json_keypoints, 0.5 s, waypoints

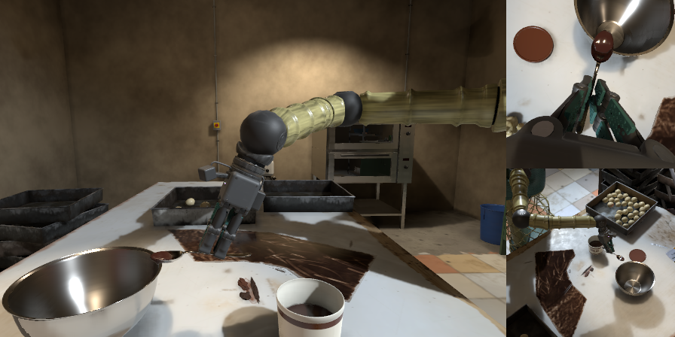R 738 -707 182, 34 -24 -91, -59 -81 -1, 9. Camera 1050 -294 400, -70 -70 -14, -70 71 -1
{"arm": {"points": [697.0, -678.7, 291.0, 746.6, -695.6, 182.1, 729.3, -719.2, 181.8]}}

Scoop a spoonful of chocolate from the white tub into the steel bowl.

{"arm": {"points": [776.4, -756.1, 291.9, 811.7, -787.6, 181.1, 800.3, -803.8, 183.9]}}
